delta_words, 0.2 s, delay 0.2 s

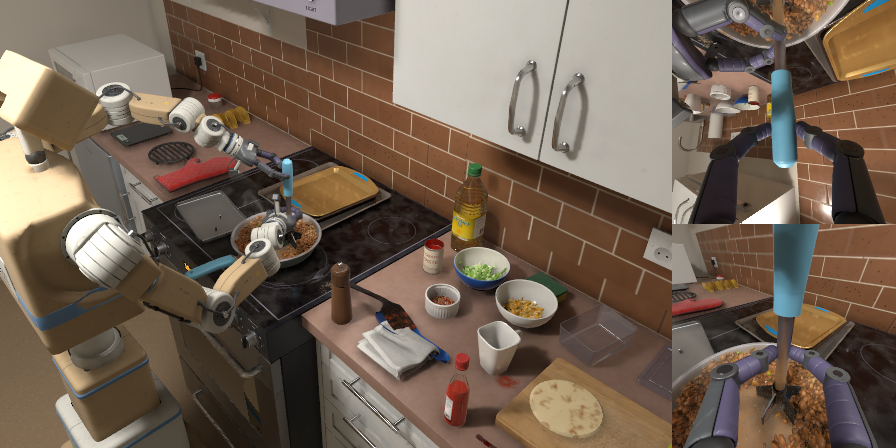R -163 902 1424, 15 25 96, 99 0 -15, 8, tips 0 -14 145, 0 11 146. L -164 781 1433, 82 57 5, -6 0 100, 22, tips 0 19 145, 0 -19 146. Base. Camera 1946, -2 56 83, 100 3 0

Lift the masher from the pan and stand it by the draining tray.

R left 23 near 72 tipaway 0 close 8t500529485i500456466 L left 24 near 73 tipaway 0 close 15t500471485i500545471
